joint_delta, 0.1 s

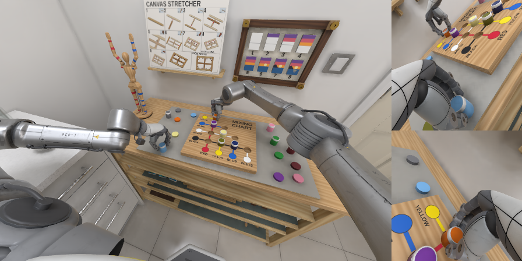R joints 82 15 -63 41 -111 52 -167, 795 108 61, 2 1 -100, 87 50 2, 28, tips 14 25 134, 25 69 135, 6 70 135, -11 47 61. L joints 33 91 -56 141 41 -44 54, 496 309 49, 2 -1 -100, -91 42 -3, 30, tips 15 -26 134, 26 -72 136, 7 -73 136, -11 -43 71. Torso joints 625. Base. Camera 135 28 530, 71 22 -67, 30 -95 0

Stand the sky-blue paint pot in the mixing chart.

R498499499498499497500485t500509498i499494499m501497499r500500500 L500500500500501500499484t501497500i500504500m500504500r500500500 B500500500
